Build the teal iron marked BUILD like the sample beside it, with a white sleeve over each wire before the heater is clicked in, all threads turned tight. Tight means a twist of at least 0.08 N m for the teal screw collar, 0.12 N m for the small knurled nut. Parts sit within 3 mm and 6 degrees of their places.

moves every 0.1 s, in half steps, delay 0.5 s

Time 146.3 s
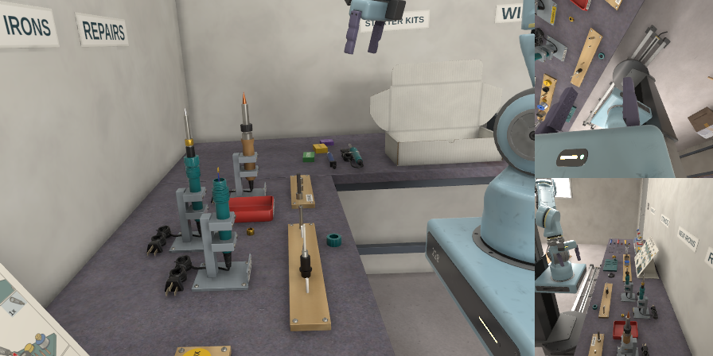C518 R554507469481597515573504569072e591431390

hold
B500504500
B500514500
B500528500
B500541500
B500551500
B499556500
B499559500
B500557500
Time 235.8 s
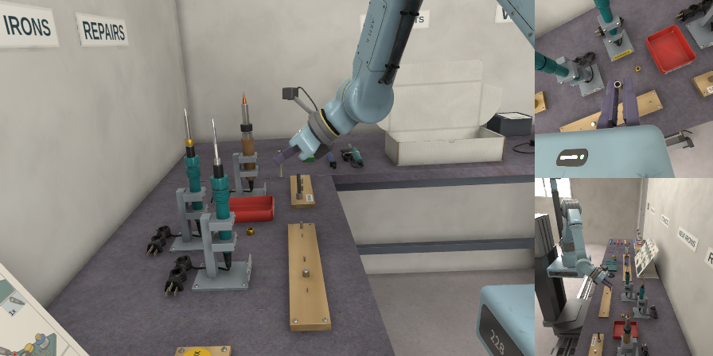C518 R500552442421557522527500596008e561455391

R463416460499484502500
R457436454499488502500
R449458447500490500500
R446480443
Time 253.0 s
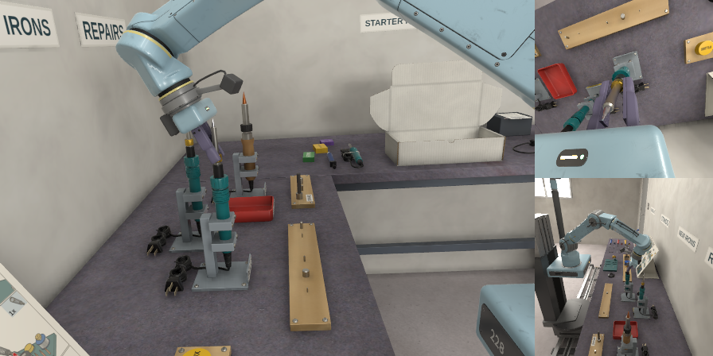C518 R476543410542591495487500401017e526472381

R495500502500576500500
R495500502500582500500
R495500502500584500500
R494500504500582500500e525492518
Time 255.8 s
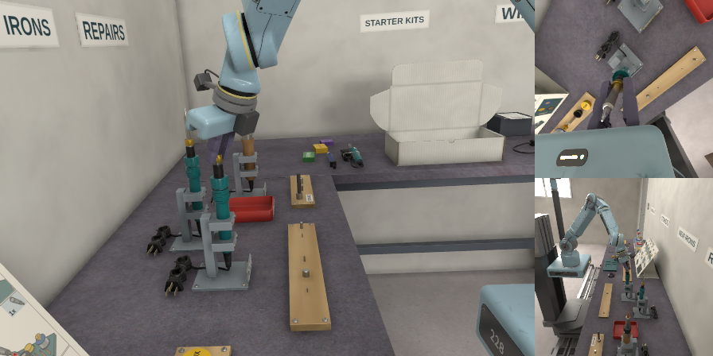C518 R476544414467590527565501576016e532451347

R499500502500470500500
R498502505500446500500
R496500505500430500500
R493500501500422500500
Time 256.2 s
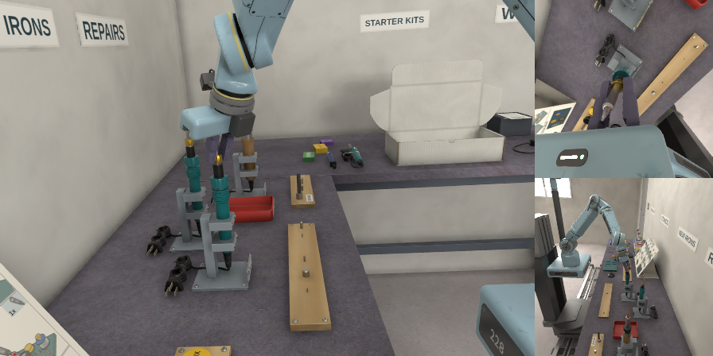C518 R477544414470590531573501568016e528453341

R491498500500418500500
R491498500499412502500
R490500498498406499500e520520577
R491502496498398499500e510532577
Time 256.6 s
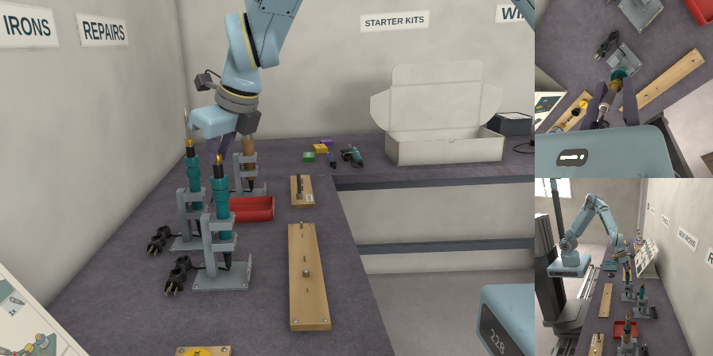C518 R477544415464591521553501585023e533450349

R492502494500392500500
R493502492500390500500
R493500490500388500500
R498502490500390500500
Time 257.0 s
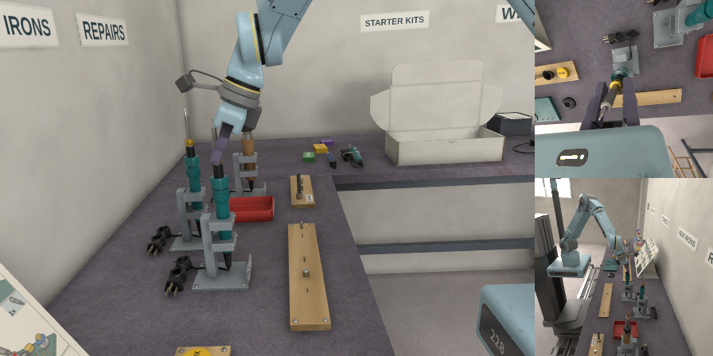C518 R475543415457590496492500600023e540450365

R499502488500390500500
R500502489500388500500
R502502490500388500500
R505500489500390500500
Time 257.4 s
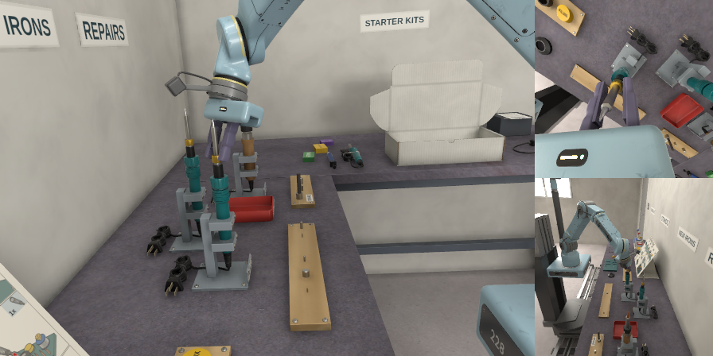C518 R473543413474591467422500563023e540458380

R508500488500390500500
R509500491501388498500
R509500495501392498500
R510500498500406500500
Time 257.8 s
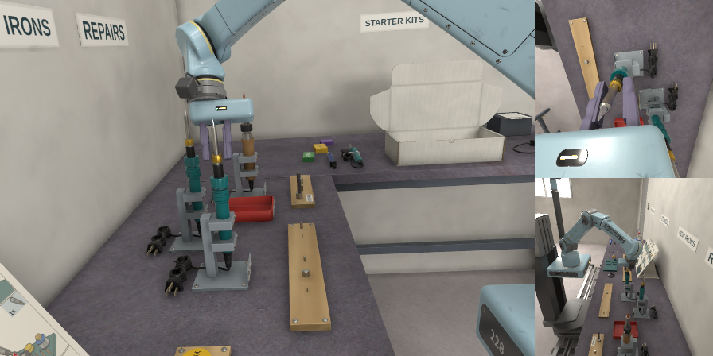C518 R473543412506591459401500484023e534470388

R508500501500424500497
R505500502500456500500
R501500503500486500500
R501500503500498500489
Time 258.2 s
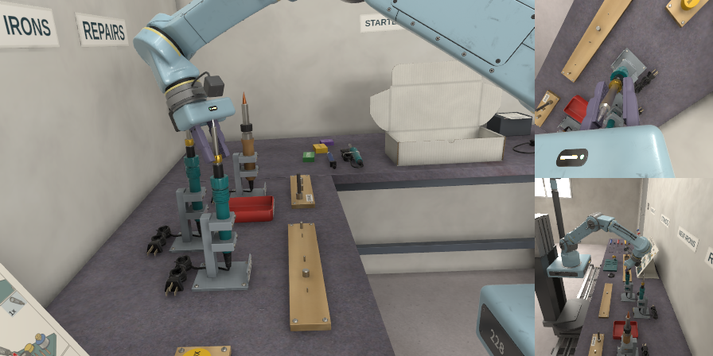C518 R475543410535591477444500417023e527475386

hold
hold
hold
hold
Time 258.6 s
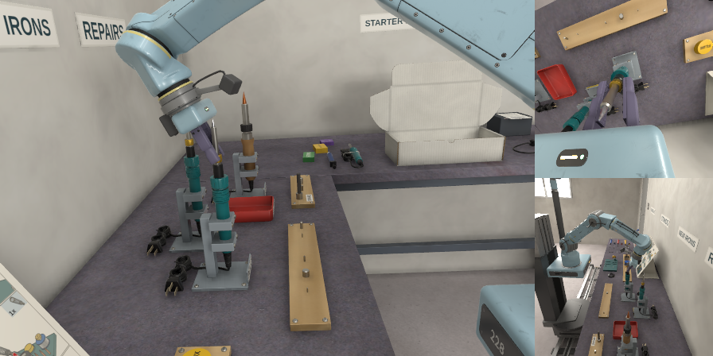C518 R476543410542591495487500401020e526473381

R501500498500502500500
R498500499500520500500
R496500498500540500500e503512517
R496500500500560500500
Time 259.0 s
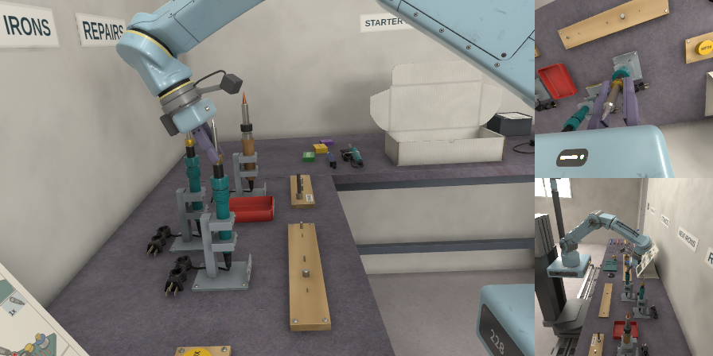C518 R476543410542591495487500401016e526472381

R496500500500576500500
R495500502500584500500
R495500502500582500500
R497500503500582500500
R497500503500582500500
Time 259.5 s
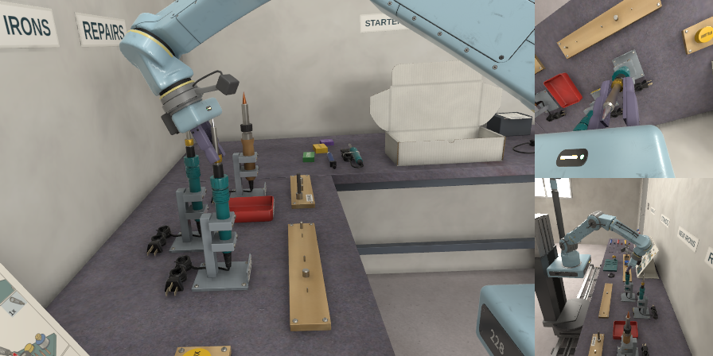C518 R476543410540591487468500405016e526474383

R496500505499584497500
R498500505499582497500
R498500505500582500500
R499500506500584500500
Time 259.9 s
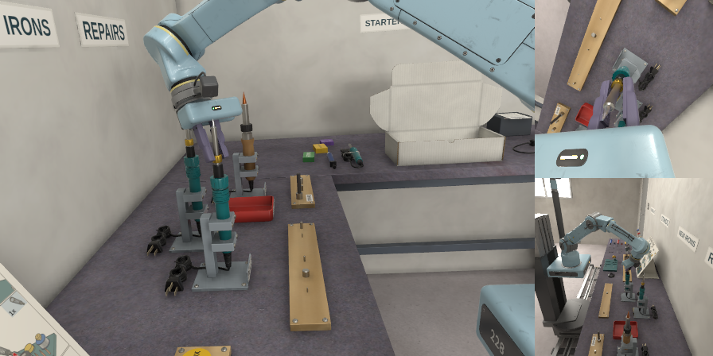C518 R475543411524591466419500442016e528475387

R500500504499582497500
R502500505499584497500e525462474
R502500505498582499500
R502500505498582499500
